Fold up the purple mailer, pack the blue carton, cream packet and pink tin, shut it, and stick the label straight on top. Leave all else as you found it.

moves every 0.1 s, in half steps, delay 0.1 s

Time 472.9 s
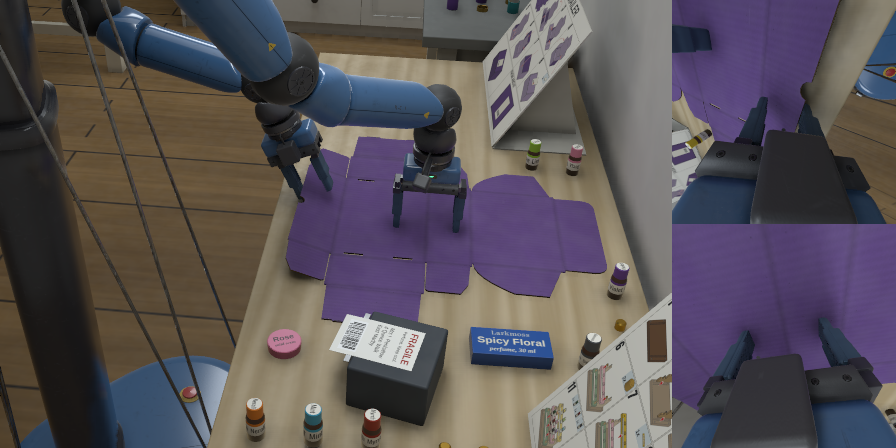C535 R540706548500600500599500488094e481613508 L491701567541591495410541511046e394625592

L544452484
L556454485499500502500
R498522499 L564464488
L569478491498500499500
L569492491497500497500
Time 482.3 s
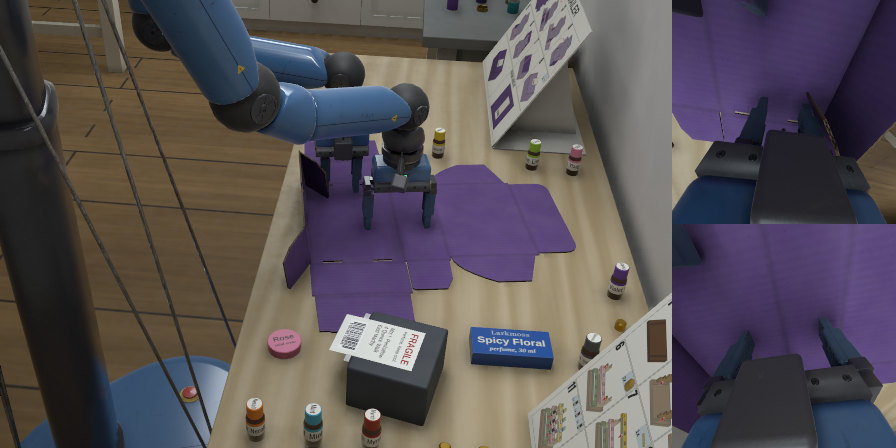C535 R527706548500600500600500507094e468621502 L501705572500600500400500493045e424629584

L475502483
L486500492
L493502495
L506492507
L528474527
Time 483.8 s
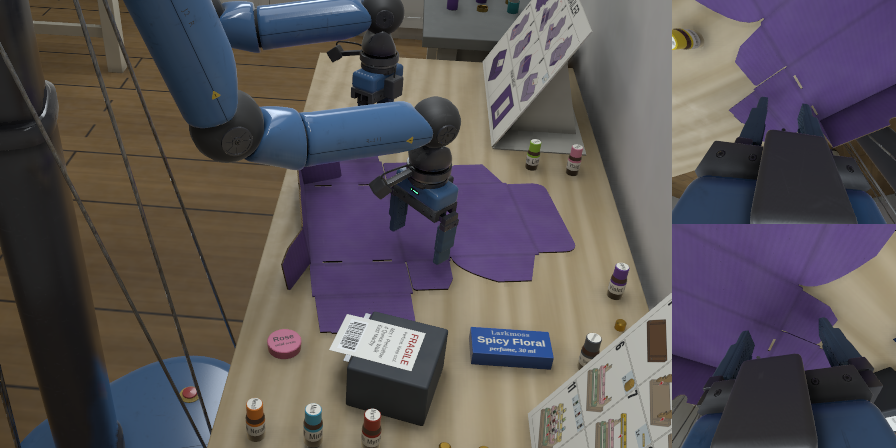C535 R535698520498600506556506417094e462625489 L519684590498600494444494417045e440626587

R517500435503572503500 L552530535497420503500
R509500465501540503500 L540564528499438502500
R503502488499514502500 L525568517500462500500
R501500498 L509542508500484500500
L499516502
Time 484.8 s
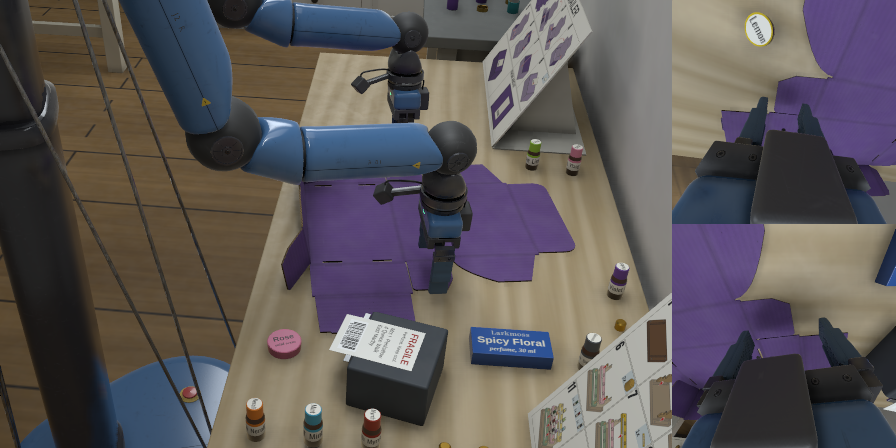C535 R538698507499600509507509401094e462626485 L532698599501600491507491401045e455620591

R500530504500500500460 L497530497
R498534504500498500460 L496532494
R498530504 L497530492
R498524506501500498461 L499524493
R499516508 L499514491
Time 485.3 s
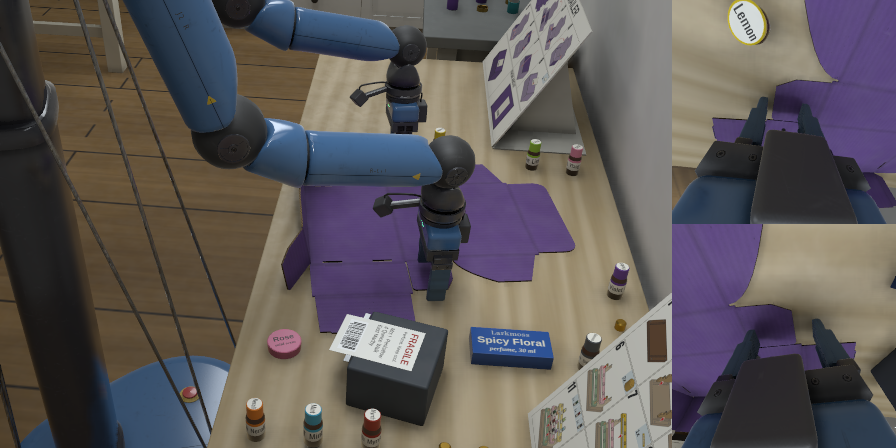C535 R538705508499600509508509401070e464625485 L531705598500600491507491401045e456620591

R497506512 L501506487
R497504516 L500502485
R498502514 L501500487
R500500511 L501500492
R500496511 L501496494
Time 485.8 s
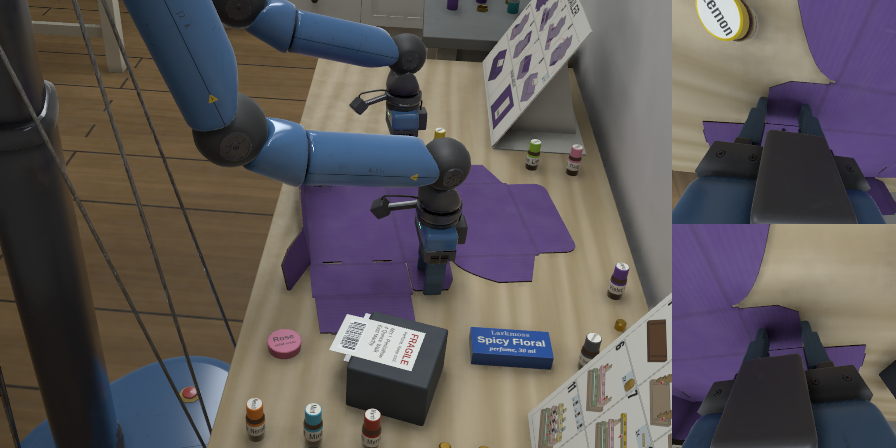C535 R538707510500600508507508401047e464625486 L531707595501600492507492401047e457620590

R500492511 L499490493496500498500
R498482510508500501500 L499482491492500499500
R497474512511500500500 L498476488489500500500
R498468514513500501500 L501468483487500499500
R500462520516500503500 L501464478486500498500
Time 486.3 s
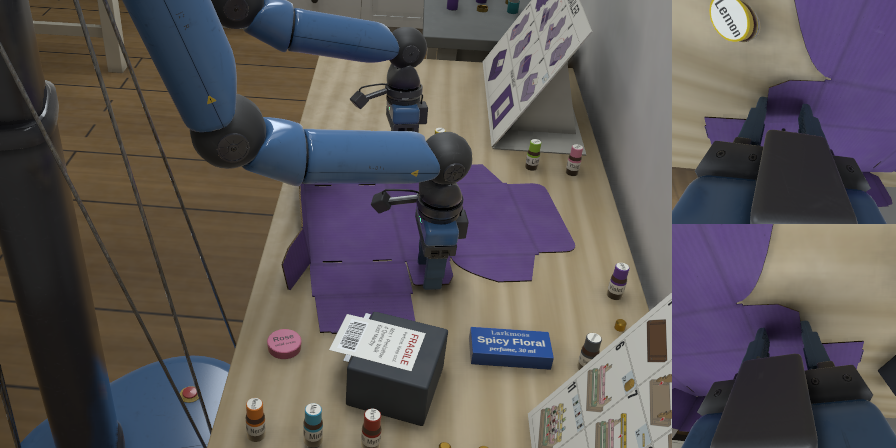C535 R538703510500600510507510401047e463625486 L531703595501599490508490401047e455620591

R499458528519500502500 L502460470481500498500
R498458536523500501500 L501460463477500499500
R497460547525498502500 L503464453474500500500
R496468555527498503500 L502470444474500500500
R497480564527500503500 L503482436472500499500
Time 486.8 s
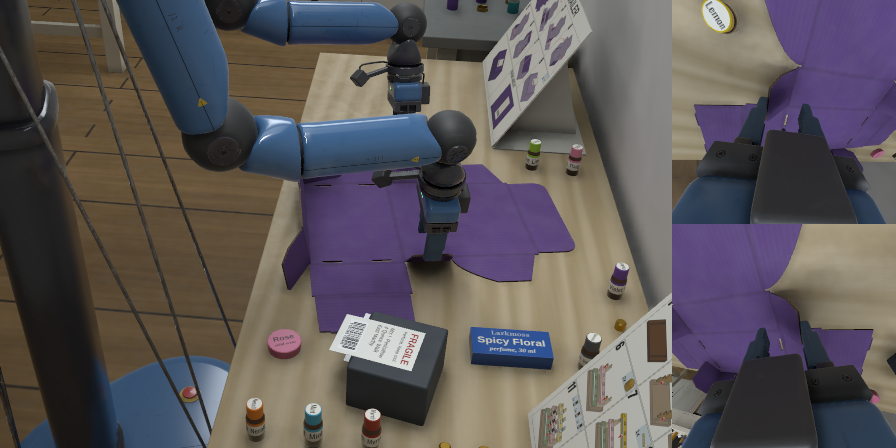C535 R537691517499597525507525403046e461626485 L532691589503597476508475403046e453621591

R497496568525500502500 L503496432474500500500
R496516570519500502500 L504516430480500500500
R498528566513500501500 L504534434487500501500
R500530556 L503550447
R500538546 L506548455
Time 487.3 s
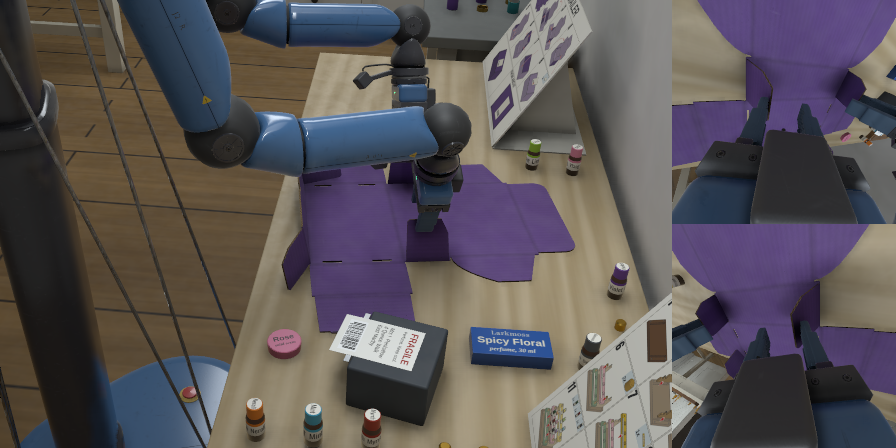C535 R535690534497591541507541409045e462625487 L533689571503591460508460409045e453622588

R499540532502500501500 L503540468
R497538518 L498538480
R496530509 L498530488
R498524504 L501522494
R501514503 L501514498
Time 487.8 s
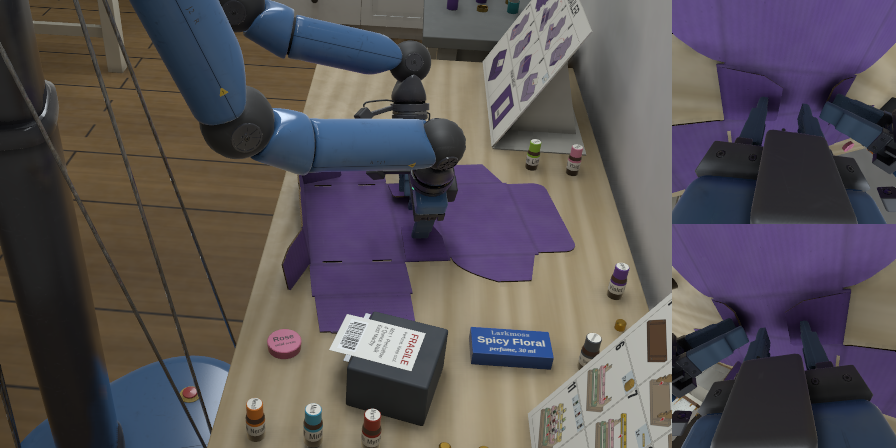C535 R535701542496591542507542410045e466624490 L533701564503591458507458409045e457620586

R500504500 L500504500
R501486492494500499500 L499486506504502500500
R502466481487500499500 L498464519513500501500
R505454463477500497500 L497454538523500503500
R502456444468500497500 L494458554532500503500
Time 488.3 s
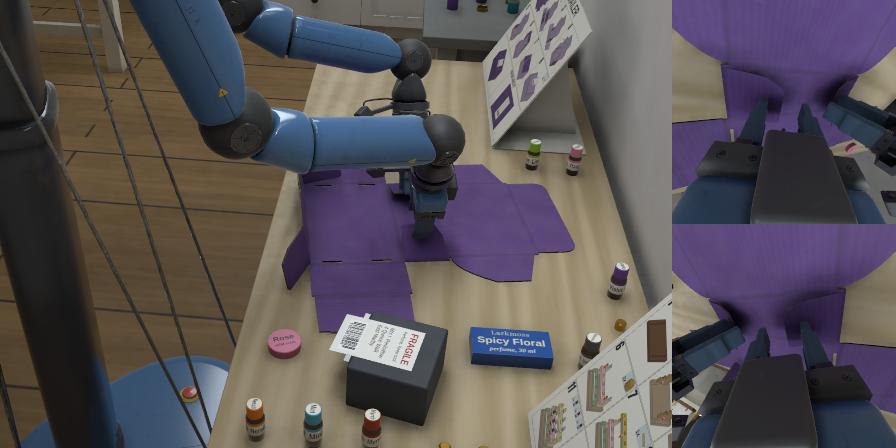C535 R536698540497593538507538408045e465624490 L534698565503593463507462408045e455621586

R503474427464500498500 L493478567538500503500
R499492421462500497500 L495500572540500504500
R471504446470502494500 L510516559532500503500
R440508477481502488500 L522524535523500501500
R428514495488500482500 L518518519514500502500
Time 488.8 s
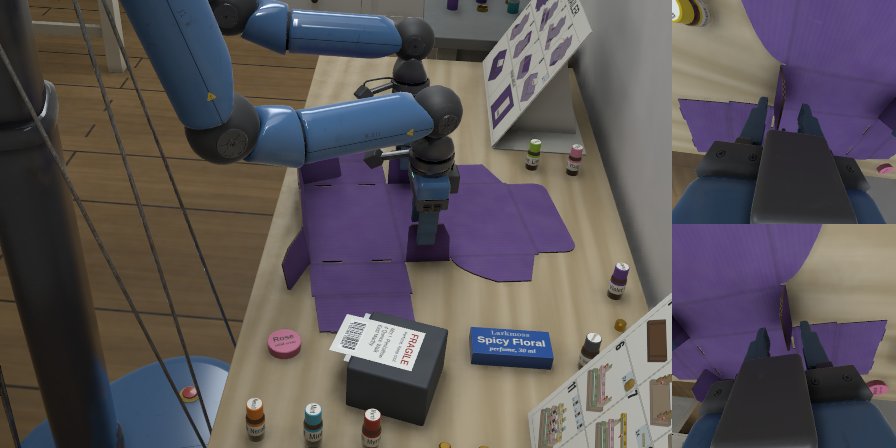C535 R534693523501600509507509401045e459626488 L533694582501600493508493401045e454621586

R430522507491500481500 L508506508506500501500
R440536522494500482500
R457546534499500482500
R476536527501500487500
R492518514 L502502501
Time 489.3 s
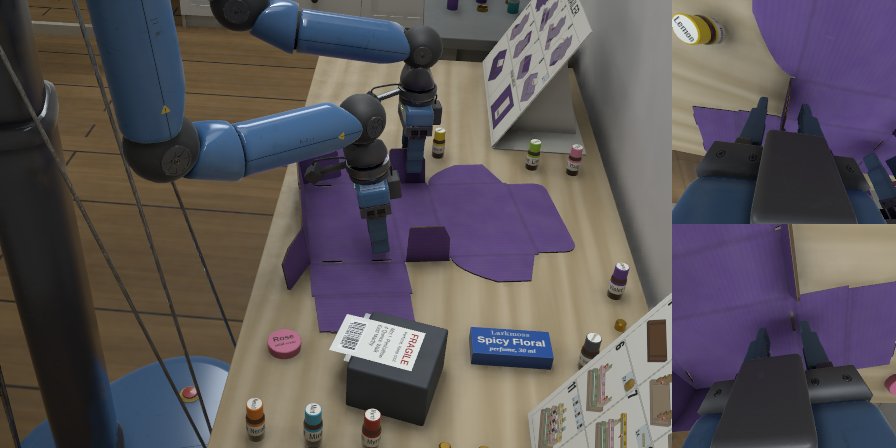C535 R517701527519598501508500400045e441629482 L535697584500600499508499400045e458619585

hold
hold
hold
hold
hold
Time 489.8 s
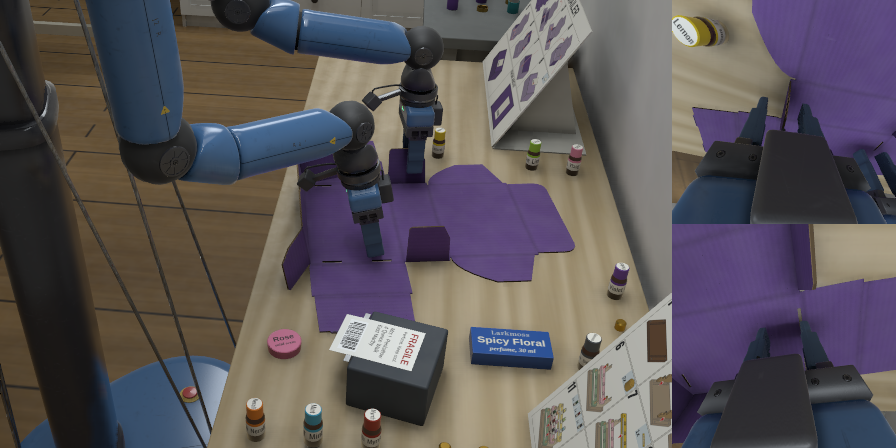C535 R516703528520598502508500400045e441629481 L536697584500600499508499400045e458619585

hold
hold
L498498499
L498498499
hold
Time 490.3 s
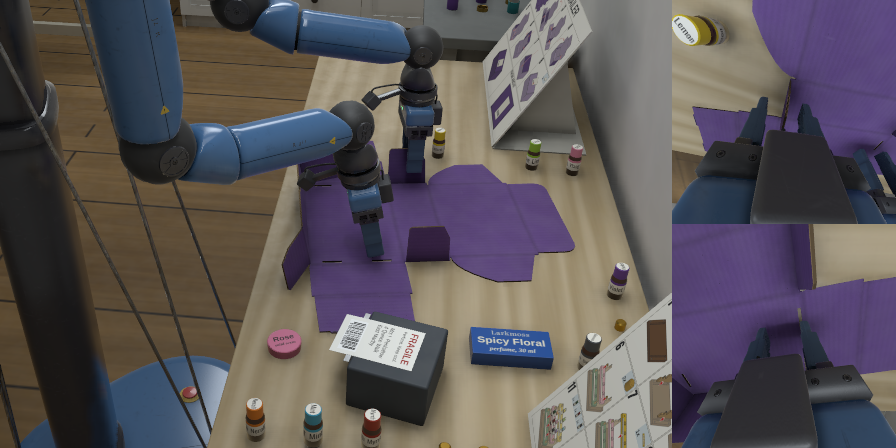C535 R516703528520598502508500400045e441629481 L536697584500600499508499400045e458619585

hold
R500500500500500500540 L500500500502500501461
R500500500500500500540
R500500500500500500540
R500500500500500500540
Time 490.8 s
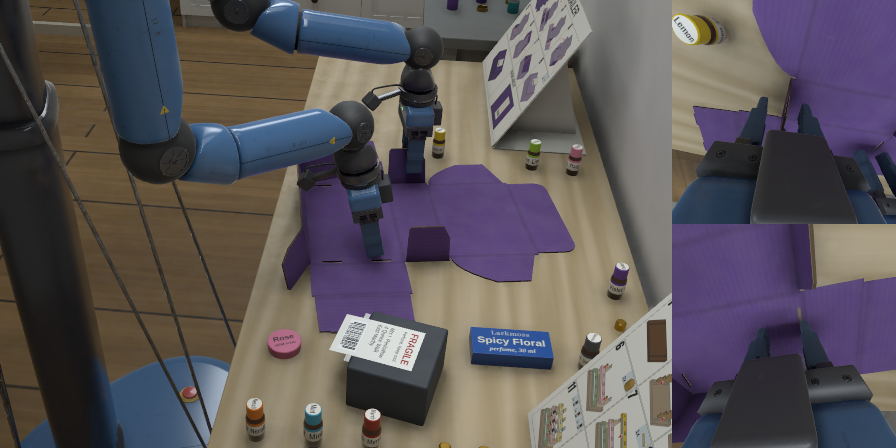C535 R516703528520598502508500400045e441629481 L536697584500600500508500400045e458619585

R500500500500500500540
R500498500500500500533
hold
hold
hold
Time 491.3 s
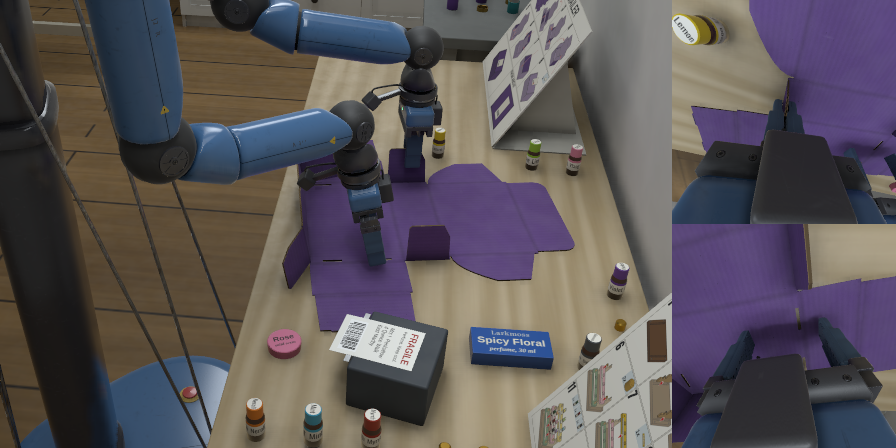C535 R516703528520598502508500400094e441629481 L536697584500600500508500400007e458619585

hold
R498508499
R498520499 L498498499
R499524502 L494496498
R499520502 L486492496
R500516500 L477486497501500494500
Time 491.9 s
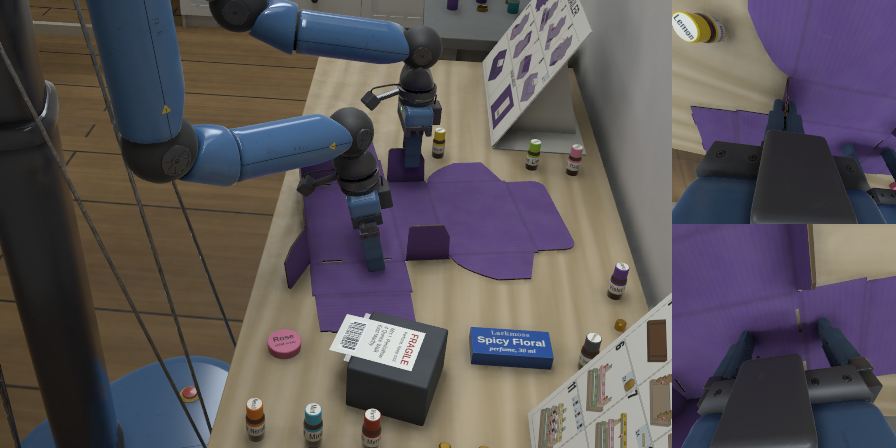C535 R516706529520598502508500400094e441629482 L535696584500600500508500400007e457619585

R500520500 L467484497502502481500
L458486497501502468500
L450490496502500455500
L446496494503500451500
R502520496501504498500 L441506494503502458500
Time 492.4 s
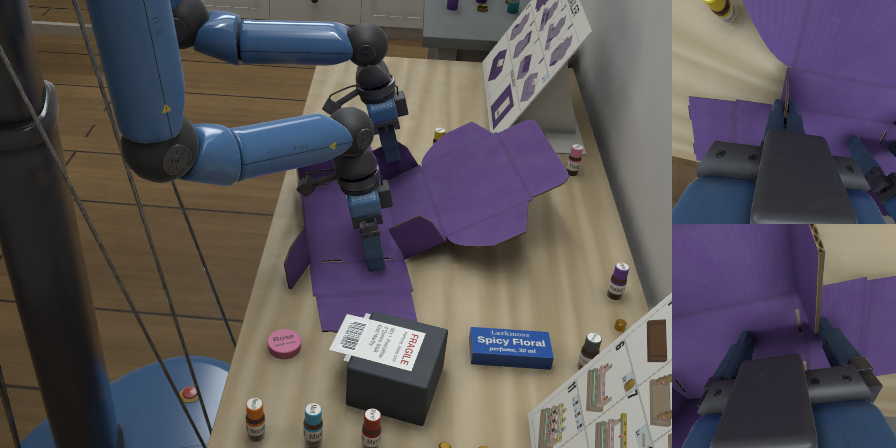C535 R516706529520598502509500400094e442629482 L525693583530595502508500400008e433627585

L446518494503502473500
L449528493
L459536495501502503500
L468542497499502506500
L479538498
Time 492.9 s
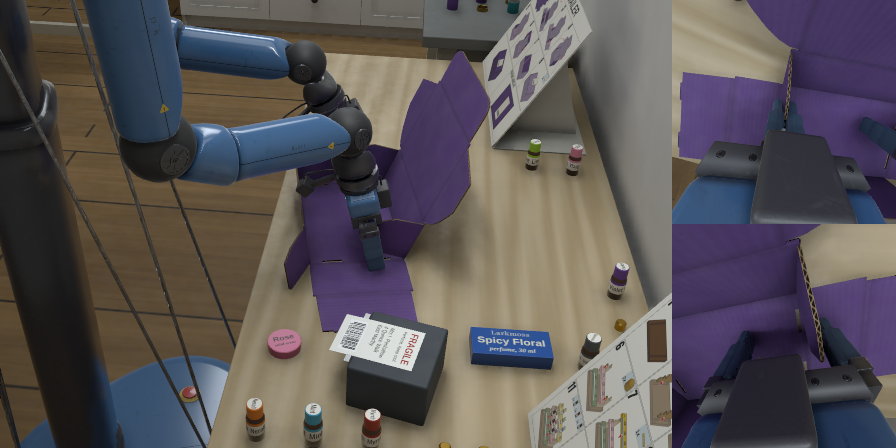C535 R516706529521598502509500400094e442629482 L512696582546588504508500400007e408628586

L494528499499500506500
hold
hold
R499518497499500502460 L504520500
R500516496499498502460 L502524501
